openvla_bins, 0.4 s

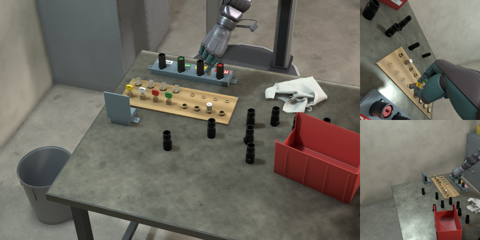R 96 -176 1857, -33 63 70, -31 63 -71, 0, tips 15 39 121, 15 66 123, 7 32 71, -8 28 64, -17 31 57. Base. Camera 1192, -3 -75 -66

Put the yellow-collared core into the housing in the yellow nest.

111 88 165 128 127 127 1 128 128 128 128 128 128 128 128 128 128 128 128 128 128 128 128 128 128
